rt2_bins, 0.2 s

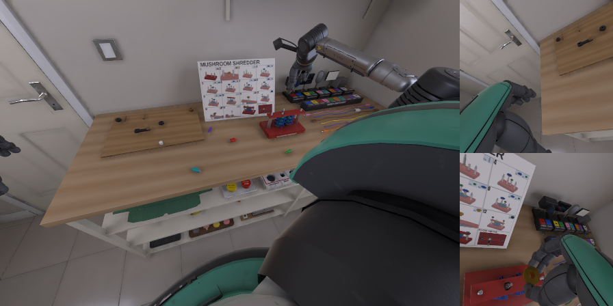R 445 -664 228, 1 2 -100, 52 -86 -1, 23, tips 15 27 124, 24 65 125, 6 64 125, -10 42 56, -22 42 51. L 487 189 279, 0 0 -100, -100 0 0, 96, tips 15 12 123, 21 -106 124, 4 -106 125, -13 -107 122, -28 -104 102. Base. Head -37 46. Camera 79 -48 527, 53 -42 -74, -60 -80 2

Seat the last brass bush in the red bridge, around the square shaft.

0 127 128 119 128 128 128 233 128 128 128 128 128 128 128 128 128 128 128 128 128 128 128 128 128 128 128 128 128 0 128 128 128 128 128 128 128 128 128 128 128 128 128 128 128 128 128 128 128 128
